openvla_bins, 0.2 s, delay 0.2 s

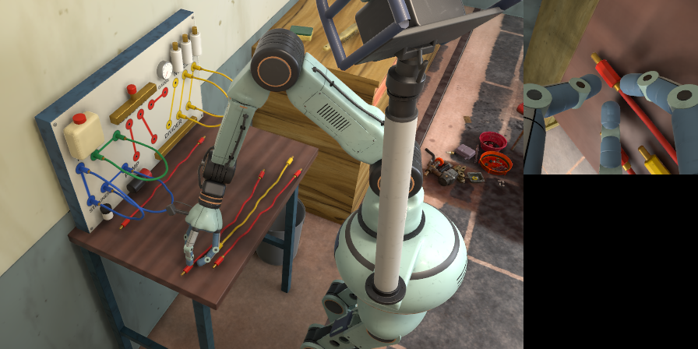R -177 219 1326, -28 95 16, 35 -5 94, 20, tips 0 -18 146, 16 9 146, -15 9 147. Base. Camera 1948, 1 -72 -70

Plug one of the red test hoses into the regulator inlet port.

127 130 129 128 128 128 36 128 128 128 128 128 128 128 128 128 128 128 128
